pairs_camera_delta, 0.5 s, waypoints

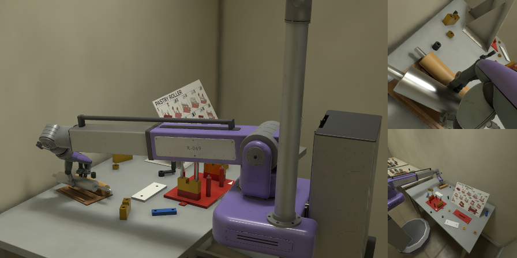R -414 186 2159, 3 96 29, 61 -25 76, 32, tips 12 21 122, 26 67 123, 11 69 122, -9 29 71, -17 30 62. Base. Camera 1800, 1 -95 -32

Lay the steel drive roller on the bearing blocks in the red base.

position x=+29 y=-59 z=-7 rotation rx=+0.6 ry=-20.2 rz=-7.2 grip=-14 thumb thumb_x=+12 thumb_y=+50 thumb_z=-29 index index_x=-6 index_y=-29 index_z=-11 middle middle_x=-6 middle_y=-26 middle_z=-12 ring ring_x=+0 ring_y=-1 ring_z=-6 little little_x=+1 little_y=+1 little_z=-4 | base forward=+0 left=+0 turn_left=+0.0
